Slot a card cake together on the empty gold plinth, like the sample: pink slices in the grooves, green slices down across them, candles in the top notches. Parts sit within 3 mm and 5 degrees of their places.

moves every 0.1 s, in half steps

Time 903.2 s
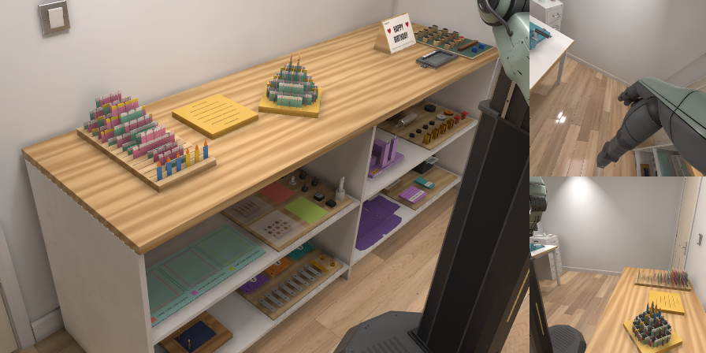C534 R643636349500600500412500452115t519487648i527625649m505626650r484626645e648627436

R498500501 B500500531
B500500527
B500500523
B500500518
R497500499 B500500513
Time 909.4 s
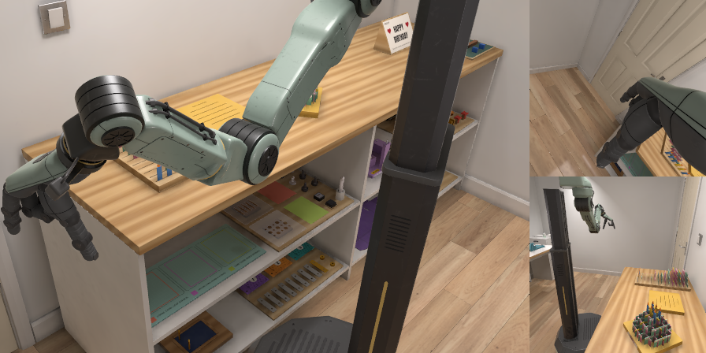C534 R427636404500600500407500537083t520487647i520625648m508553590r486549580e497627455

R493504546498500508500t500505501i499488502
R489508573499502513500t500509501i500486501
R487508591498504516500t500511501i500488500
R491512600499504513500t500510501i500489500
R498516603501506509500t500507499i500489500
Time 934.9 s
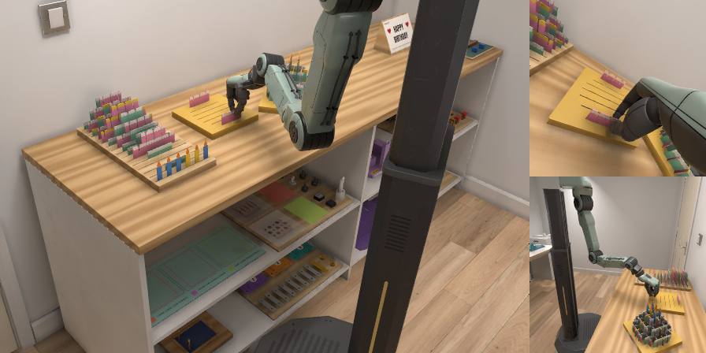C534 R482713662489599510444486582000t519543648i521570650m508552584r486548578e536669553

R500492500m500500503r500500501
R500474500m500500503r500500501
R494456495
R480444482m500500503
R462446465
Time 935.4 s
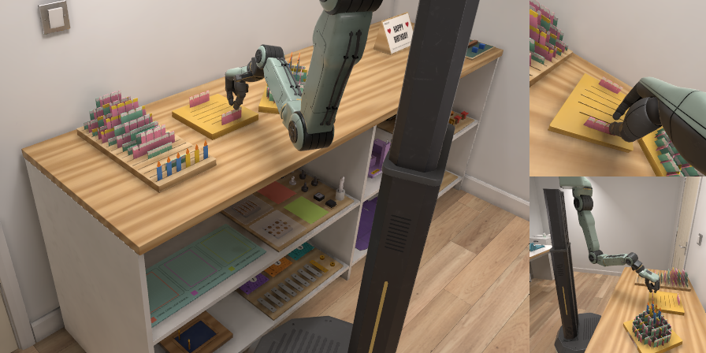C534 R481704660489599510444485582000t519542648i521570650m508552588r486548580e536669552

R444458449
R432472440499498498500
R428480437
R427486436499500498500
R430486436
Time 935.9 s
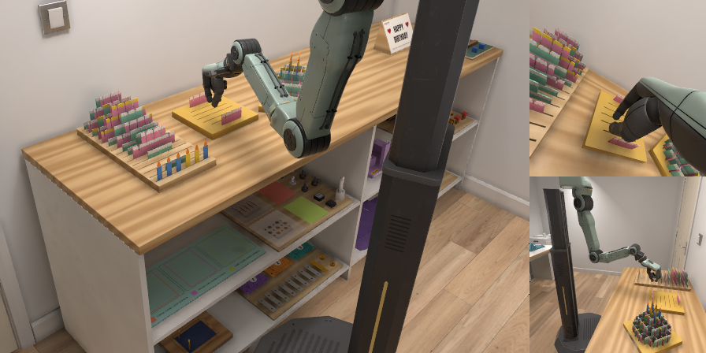C534 R463696644491599510444486582000t519542648i521570650m508552590r486548580e532670546

R429484435
R427484436500498500500
R428486437499498498500
R428484437
R428484437
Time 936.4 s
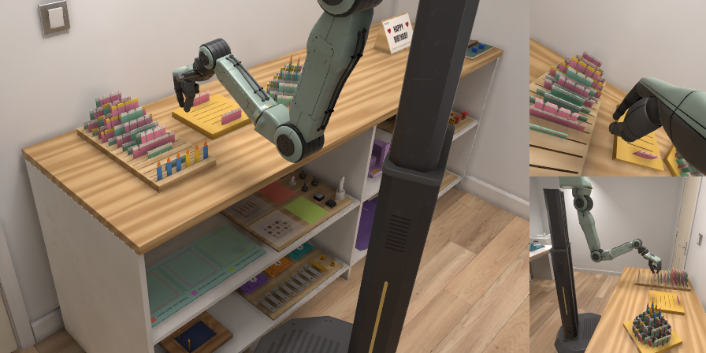C534 R443692626492599510444487581000t519542648i521570650m508552590r486548580e527670542

R429488435
R434498438
R445512451499498498500
R460524467
R482528484
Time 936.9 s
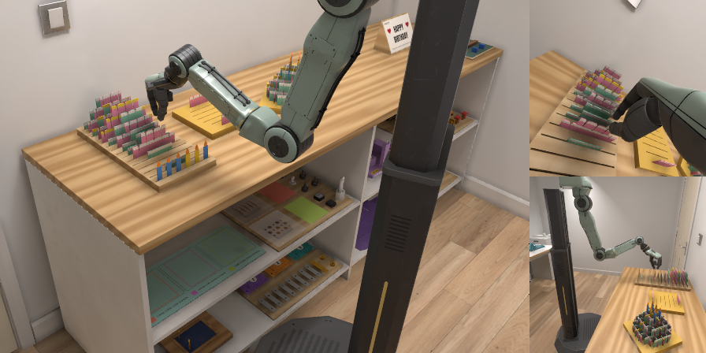C534 R427693611493599510443488581000t519542648i521570650m508552590r486548580e521669540

R497524495498500501500
R501512502
hold
hold
hold
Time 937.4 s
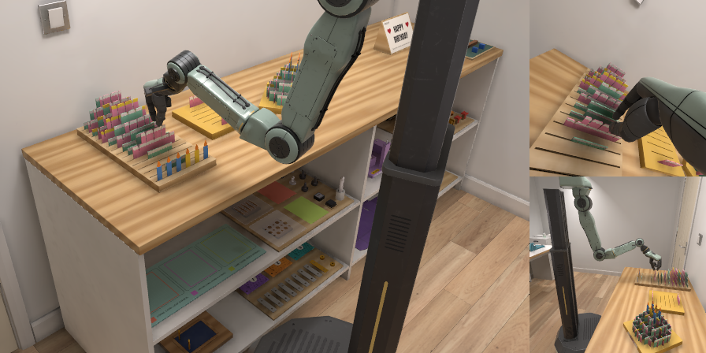C534 R427697610492599509443488581000t519542648i521570650m508552590r486548580e522669540

R500516500
R501534502
R501536502
R500526500
R502514499
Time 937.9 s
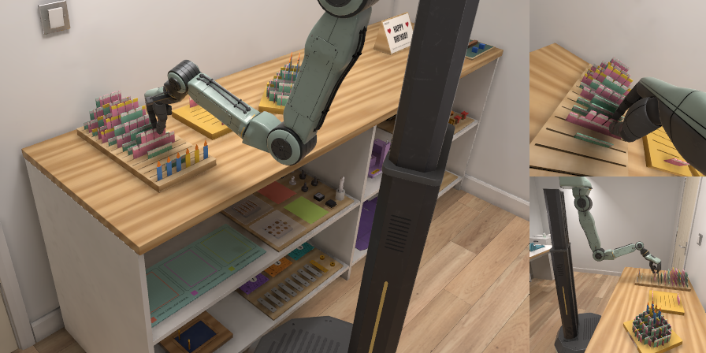C534 R427704611492599509443488581000t519542648i521570650m508552590r486548580e523669539

R502506499
hold
Rt500501500i500498500
Rt500504500i501495500
hold
Rt500504500i501494500
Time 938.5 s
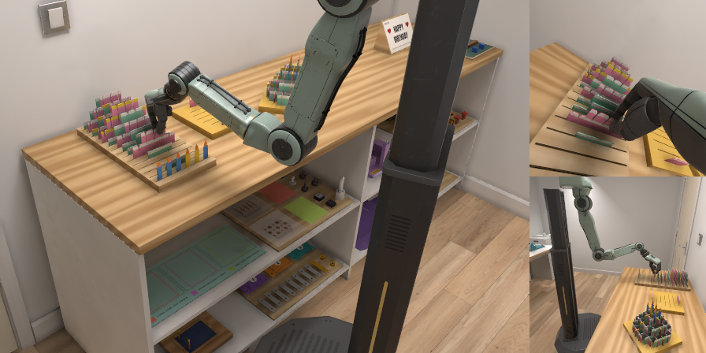C534 R427704611492599509443488581000t519545649i522566651m508552590r486548580e524670539

R500498500t500504500
R500490500t500502500
R500482500t501505498i501494497m500500499r500500499
R500470500t501510496i502488495m500500496r500500497
R500458500t502515494i503485493r500500496
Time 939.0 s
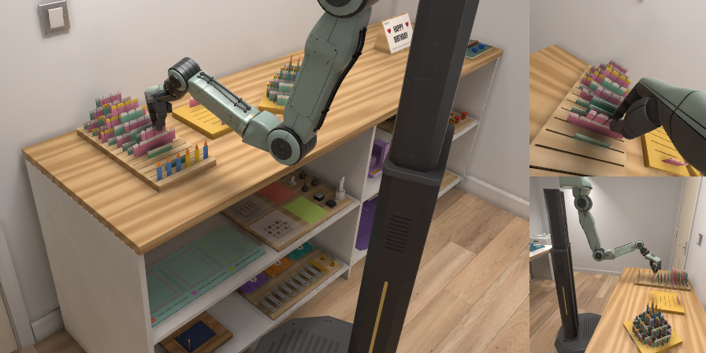C534 R427700611492599509443488581000t520547648i523563650m508552588r486548579e523669539

R500440500i502486495m500500496
R498428501i502486495m500500496r500500497
R498436501m500500496r500500497
R500452500m500500496r500500497
R500474500m500500496r500501497
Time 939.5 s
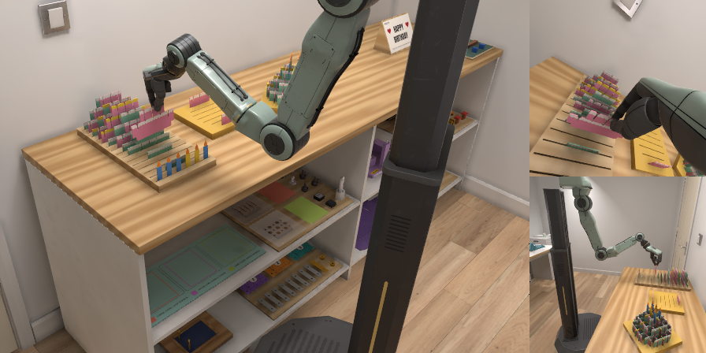C534 R427684611492599509443488581000t519548648i523563650m508552582r486548573e518668542

Rm500500496r500501497
hold
R500500500m500501497r500501497
R501498502
R508496519
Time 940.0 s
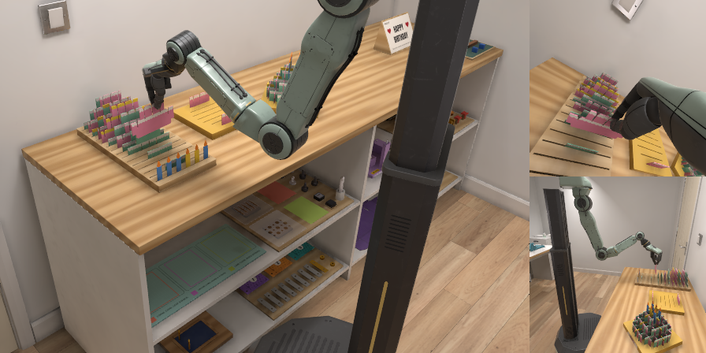C534 R427683611492599509443488581000t519548648i523563650m508553577r486550569e518668542

R516492542m500501499r500502498
R525488565
R533486581502502499500
R539490592
R539496597
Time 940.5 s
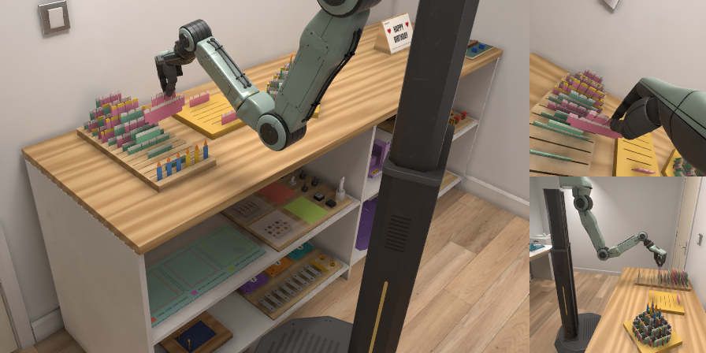C534 R434680629493599510443488581000t519548648i523563650m508554576r486552567e517666551

R539502597502502499500
R539508597
R541514596
R541516596504502499500
R539518597
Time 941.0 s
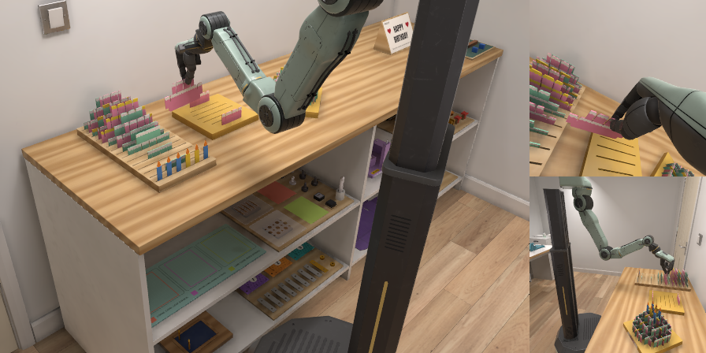C534 R445683657494599511444488582000t519548648i523563650m508554576r486552567e517661564

R538520595
R538520595503502498500
R539524592
R531534578
R524542561
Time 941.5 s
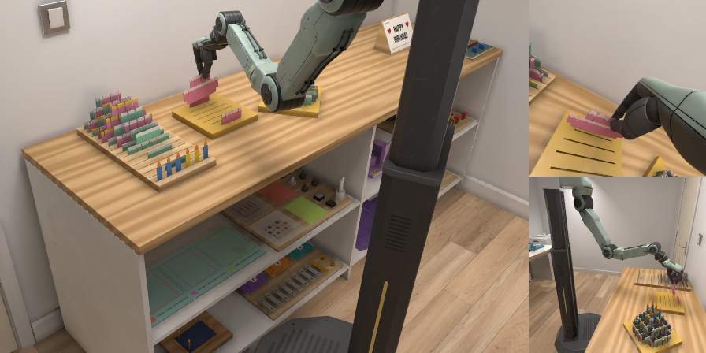C534 R455690682495599511445488582000t519548648i523563650m508554576r486552567e518654578

R512542533
R503534508
R499518498
R498506497
hold
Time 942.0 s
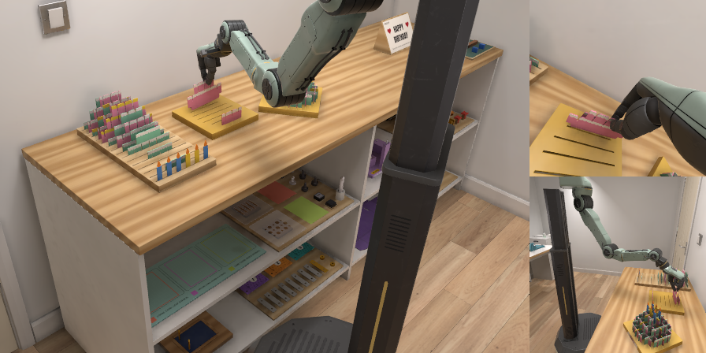C534 R457697686495599512445487582000t519548648i523563650m508554576r486552567e518653580

hold
R500500500
R500504500502500499500
R500510500
R501512497
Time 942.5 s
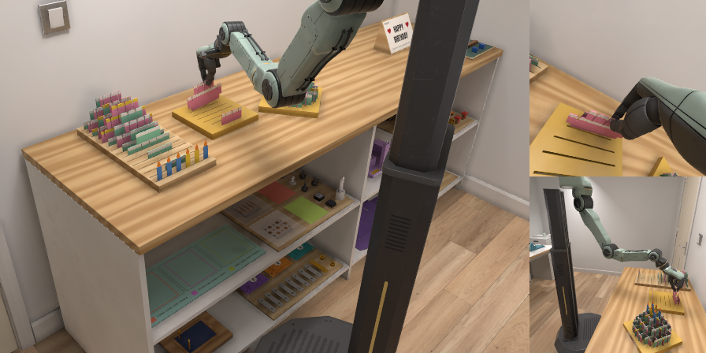C534 R457698686495599513445487582000t519548648i523563650m508554576r486552567e518653580

R503508498498500501500
R502506499
R499508498498500504500
R499508498498500504500
R500506500498500504500
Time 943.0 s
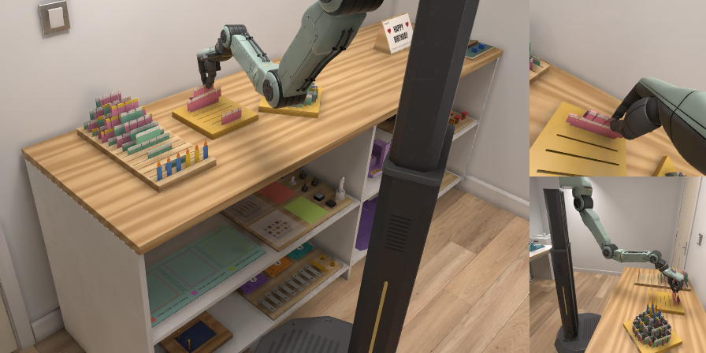C534 R457701686493599511445487583000t519548648i523563650m508554576r486552567e519653580

R501506502496500505500
R502508503495500503500
R502508503495500503500
R502508503t503513495
R504510502499500503500
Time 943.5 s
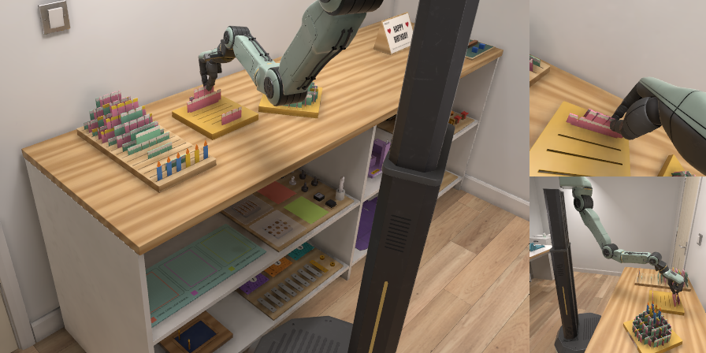C534 R457703687490599508445488583000t519548648i523563650m508554576r486552567e519652581

R504508502
R503504501498500501500
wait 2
Rt502510497i501490496
Rt501504499i501497499
R500500500t500499500i500501500
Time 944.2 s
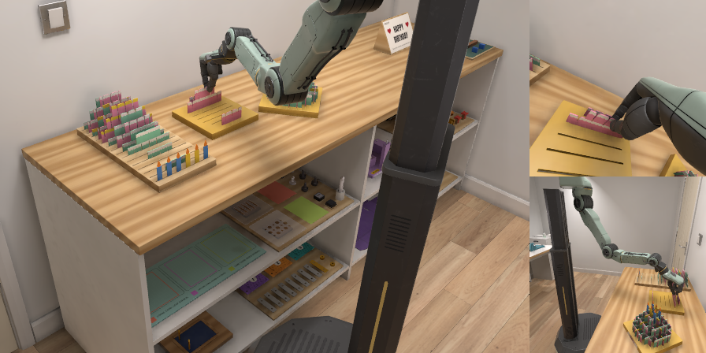C534 R458704687489599507446488583000t520547648i523563650m508554576r486552567e520652582

hold
Rt500499500
Rt500499500i500501500
Rt501497500i500503500
hold
Rt500498500m500500501r500500501
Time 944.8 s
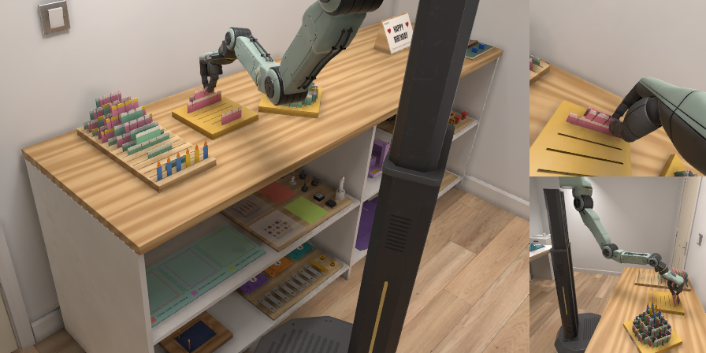C534 R458704687489599507446488583000t520543648i523566650m508554576r486552567e520652582

Ri499503500m500501504r500498505
Ri499503500m500500506r500499506
Rm500499505r500499506
Rm500498508r500499506
Rm500499506r500499506
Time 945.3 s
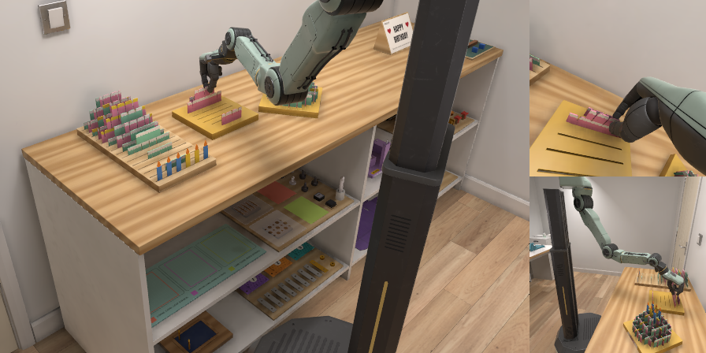C534 R458704687489599507446488583000t520543648i522570650m508553585r486550576e520652582

Rm500501504r500498505
R500496500m500500503
R500480500
R498462497m500499502
R488450482503500501500
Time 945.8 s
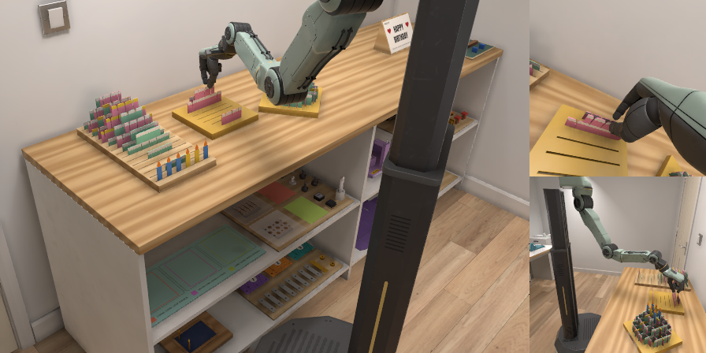C534 R457698686489599507446488583000t520542648i522570650m508552589r486548579e520652582

R475446464505500504500
R459458443506500505500
R448474427509500506500
R443486420510498508500
R443492420511498509500
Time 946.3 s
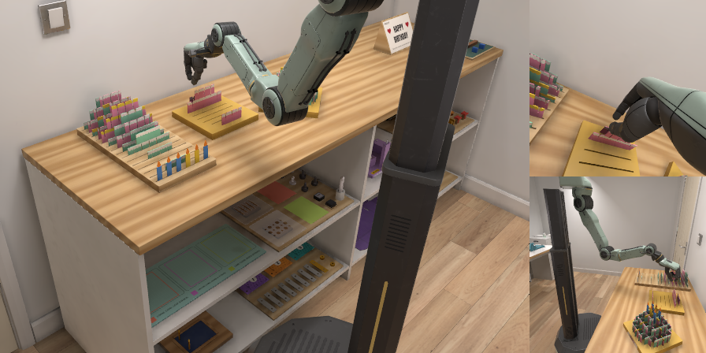C534 R444689669483597516446477581000t519542648i522570650m508552589r486548579e519660569

R443494420510498510500
R440492420510498510500
R442492421510500508500
R443494420510500508500
R442492418510498510500
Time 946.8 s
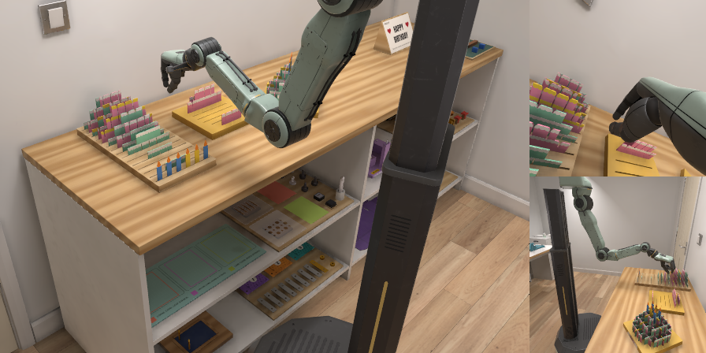C534 R428687647474593526449464578000t519542648i522570650m508552589r486548579e520666553

R443492420510498510500
R444496422511498509500
R444500425510498508500
R452512433507498507500
R462524448506500505500
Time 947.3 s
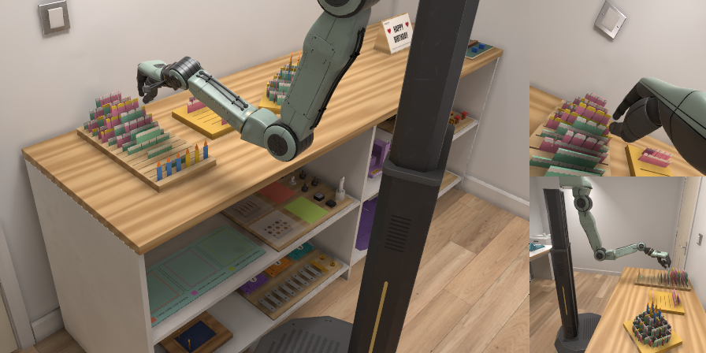C534 R414688627467588534451454574000t519542648i522570650m508552589r486548579e521669542

R478532471503500505500
R493530490
R500518500
hold
hold
hold
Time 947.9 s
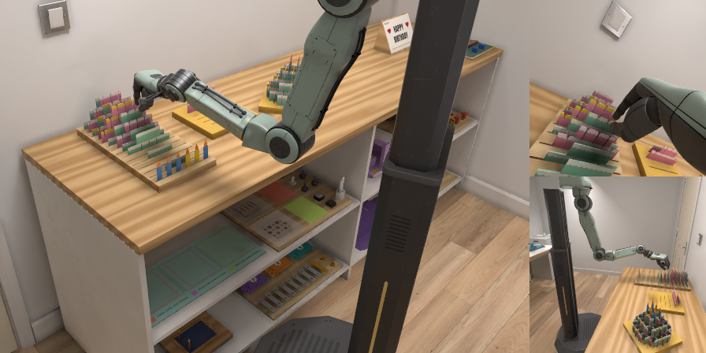C534 R412692625465587534452452573000t519542648i522570650m508552589r486548579e522669540

R500516500
R501532502
R501542502
R500544500
R500536500
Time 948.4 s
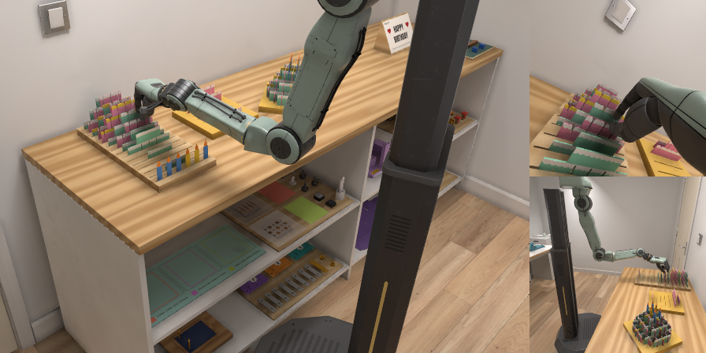C534 R412701625466587534452452573000t519542648i522570650m508552589r486548579e523669540

R499524498
R502512499
hold
R500500500
Ri500498500
Rt500503500i500495500
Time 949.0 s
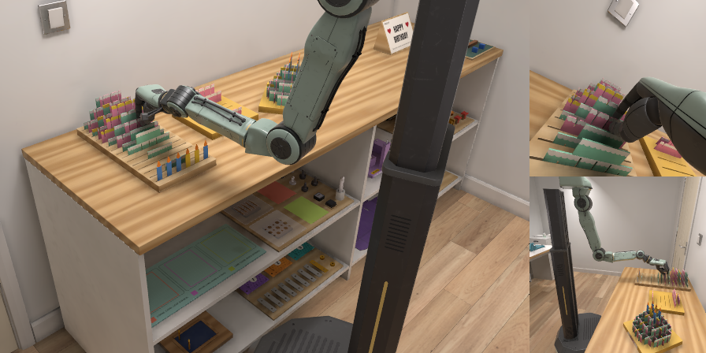C534 R412704625465587534452452573000t519542648i522569650m508552589r486548579e523669540

hold
Rt500503501i501495500
Rt500503501i501496500
Rt500502499i501496498
Rt501508497i502490496m500500497r500500497
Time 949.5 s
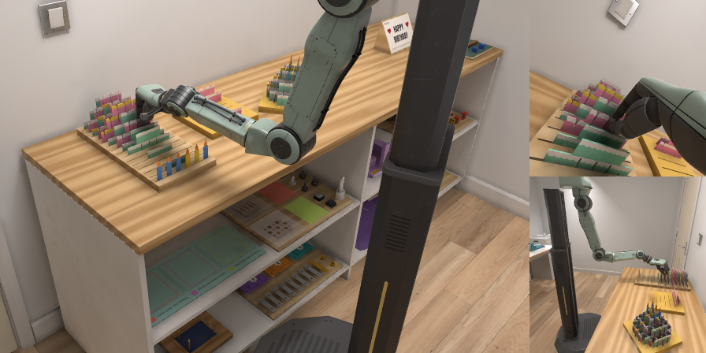C534 R412704625465587534452452573000t520545649i522565651m508552589r486548579e523669540

Rt501513495i502485494m500500496r500500496
Rt502514495i502487495
R500492500499500498500t502514495i502487495m500500496r500500497
R498484501498500497500m500500496r500500497
R498480504497500495500i502487495m500500496r500500497
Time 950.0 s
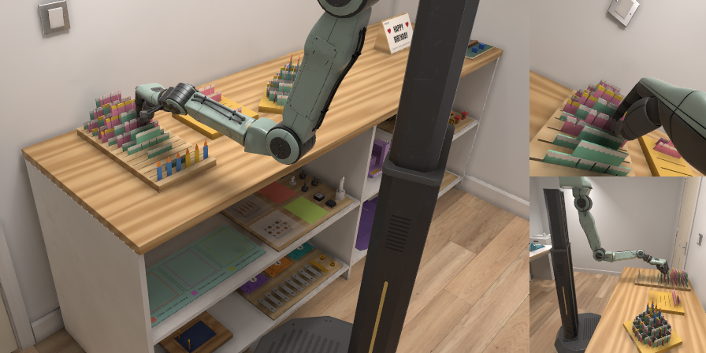C534 R412703625467588533451454574000t520546648i523563650m508552583r486548574e522669540

R498482504492500491500m500500496r500501497
R498480504485500486500m500500496r500501497
R495480503482500481500
R493476504480500477500t502514495m500501497r500501497
R496474505477500477500
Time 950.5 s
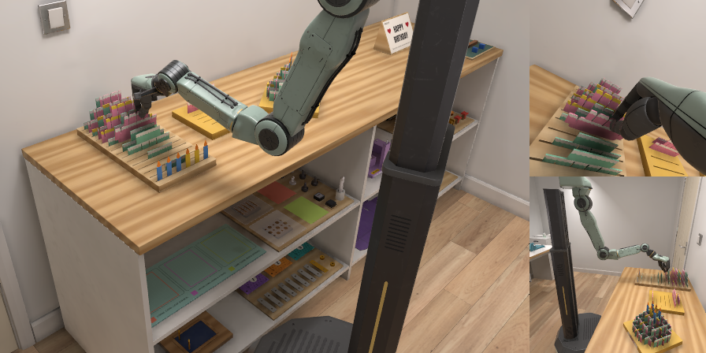C534 R412698625480596521446472579000t520546648i523562649m508553578r486550570e514666546

R496458505479500480500
R497442502484500484500m500501499r500502498
R498424501492500491500
R500418500
R500432500
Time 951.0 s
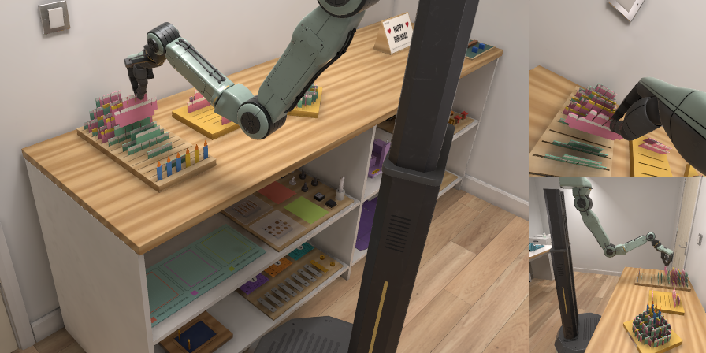C534 R412681625491599510443487581000t520546648i523562649m508554576r486552567e504660553

R500454500
R498476501
R498492501
hold
hold
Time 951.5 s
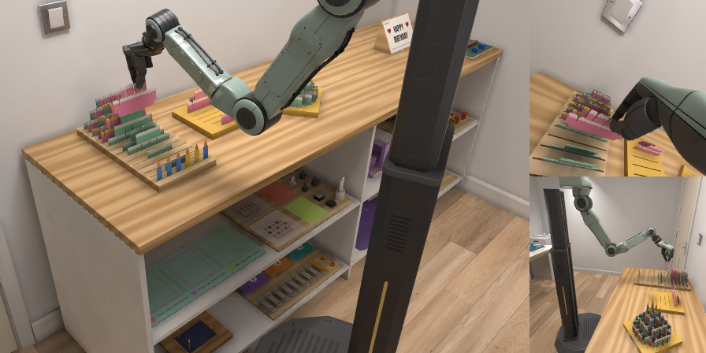C534 R411674625492599509443487581000t520546648i523562649m508554576r486552567e502658555

R518504509
R537508523
R558512536502500499500
R572514545503500498500
R580518550
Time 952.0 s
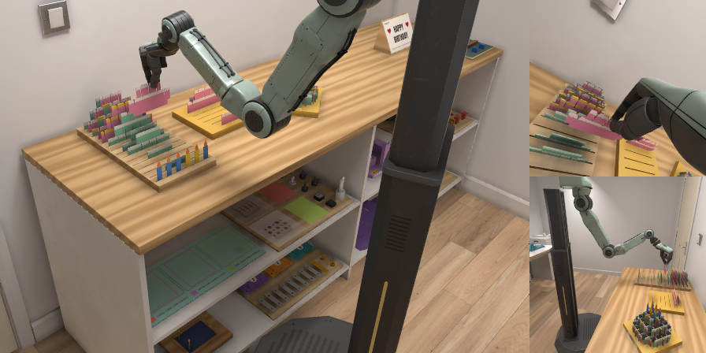C534 R423677633493599511443487581000t520546648i523562649m508554576r486552567e508661555

R584518552504502499500
R586520552
R584518552503500498500
R584518552503500498500
R584520552504502499500
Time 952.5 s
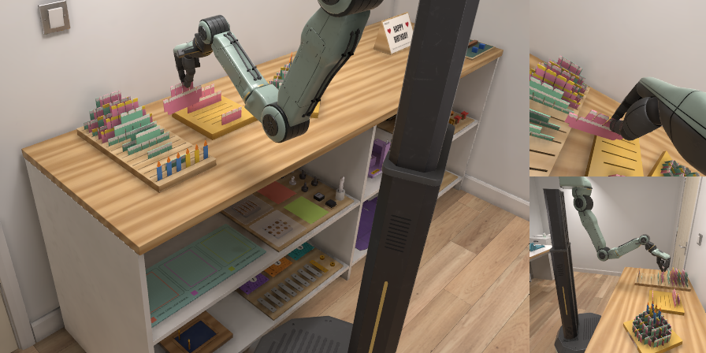C534 R446682648493599514443485581000t520546648i523562649m508554576r486552567e520665557

R584520552504502499500t503515495i502489496
R585518554503500498500
R585522551503500498500
R583526550504502499500
R570536542503502498500
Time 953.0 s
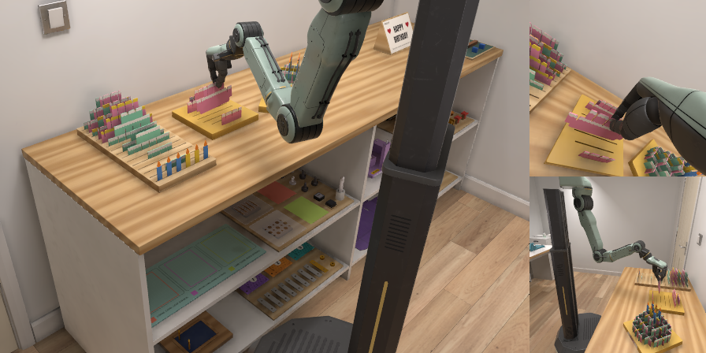C534 R470688662494598517444483581000t520547648i523562650m508554576r486552567e529666558

R550542531
R526540516
R508532504
R500518500502500499500
hold
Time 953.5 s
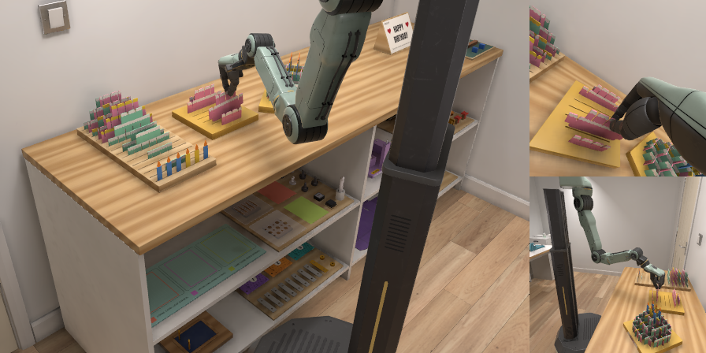C534 R477697667495598518444483581000t520547648i523562650m508554576r486552567e532667558

hold
hold
R500502500
R500506500503500501500
R501510497
R502510496
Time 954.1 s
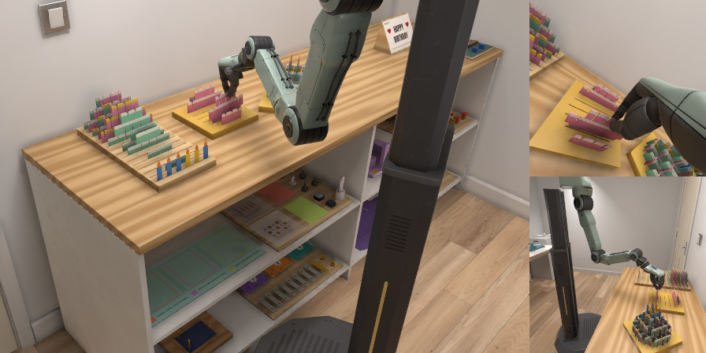C534 R477699667495598519444481581000t520547648i523562650m508554576r486552567e532667557

R503508498498500501500
R500506500497500502500
R497506499498500504500
R497506499498500504500
R500506500495500503500
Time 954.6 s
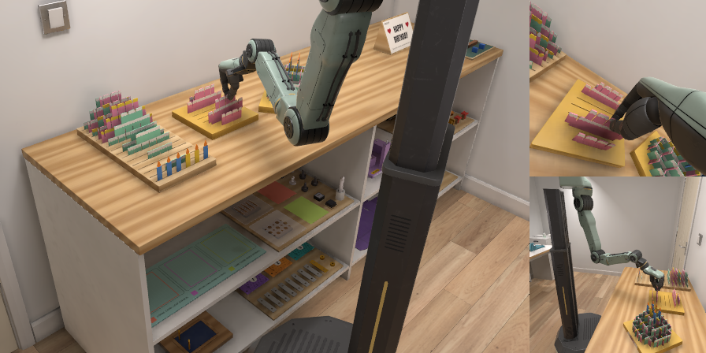C534 R477701666493598517444482581000t520547648i523562650m508554576r486552567e533667556

R502506503495500503500
R503508505496500505500
R505510504
R504512502498500501500
R504510502498500501500
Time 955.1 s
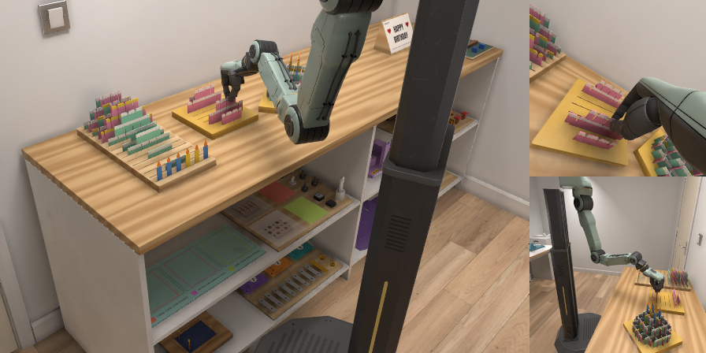C534 R477704667490599514445483581000t520547648i523562650m508554576r486552567e533667558

R501504502
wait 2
Rt503513495i502490496
Rt501506498i500496498
Rt500499500i499500500
Ri500501500
Rt500499500
Ri500501500
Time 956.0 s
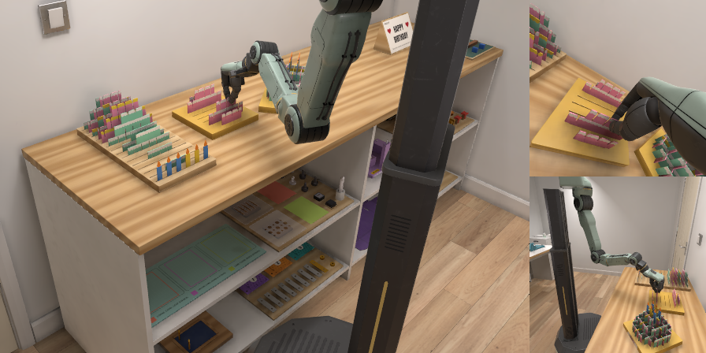C534 R478704667489599513445483582000t520544648i523564650m508554576r486552567e533667558

Rt500498500i499502500
Ri499503500
Ri500502500
Ri499503500m500500502r500498504
Ri500503500m500498508r500498506
Rm500499505r500499506
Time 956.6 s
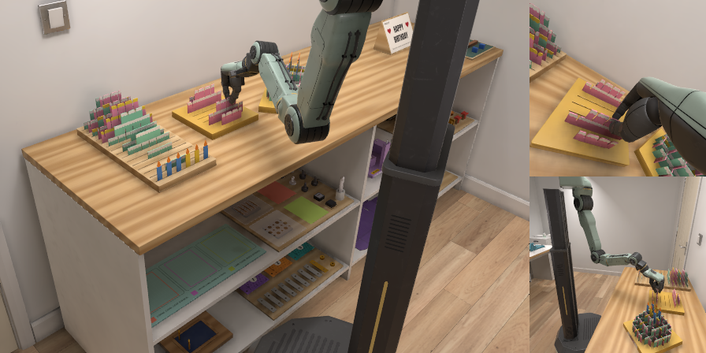C534 R478704667489599513445483582000t519543648i522567650m508554579r486550570e533667558

Ri500502500m500499508r500499507
Rm500501505r500499506
Rm500501504r500498505
Rm500500503r500499503
R500484500m500499503
